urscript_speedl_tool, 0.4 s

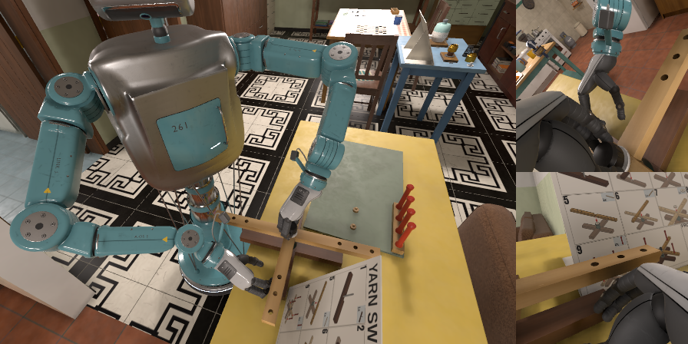R -10 648 291, 62 72 30, 45 -1 -89, 39, tips 15 20 124, 21 74 125, 5 74 125. L 66 570 381, 0 100 0, 64 0 77, 27, tips 15 -25 125, 21 -67 126, 4 -66 126. Base. Camera 678, -3 69 72, 100 4 0

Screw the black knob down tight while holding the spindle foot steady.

speedl(in_tool([0.000, 0.000, 0.000, 0.00, 0.00, 0.00]), a=5) # right
rq_move(152) # right
set_thumb([0.000, 0.000, 0.000]) # right
set_index([0.000, 0.000, 0.000]) # right
set_middle([-0.003, 0.000, 0.000]) # right
speedl(in_tool([0.000, 0.001, 0.000, 0.00, 0.01, 1.28]), a=5) # left
rq_move(232) # left
set_thumb([0.006, -0.052, -0.017]) # left
set_index([-0.002, 0.034, -0.012]) # left
set_middle([0.000, 0.012, -0.007]) # left
set_base([0.000, 0.000, 0.000])
